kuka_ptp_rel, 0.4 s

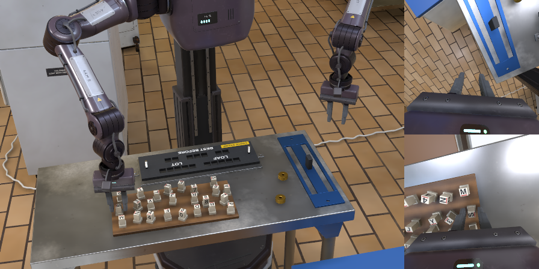R joints 89 65 -124 83 -55 4 -54, 451 -443 39, 0 0 -100, -29 -96 0, 28. L joints 101 63 -123 113 -67 -4 -85, 405 295 119, 0 0 -100, -68 -73 0, 34. Torso joints 878. Base. Camera 1735 -615 1118, -79 27 -55, 35 94 -4

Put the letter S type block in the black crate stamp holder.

R: PTP_REL {A1 -1.10, A2 0.00, A3 1.13, A4 -0.19, A5 -0.10, A6 -0.37, A7 -0.18}
L: PTP_REL {A1 0.04, A2 -0.11, A3 0.09, A4 -0.05, A5 -0.09, A6 0.10, A7 0.08}
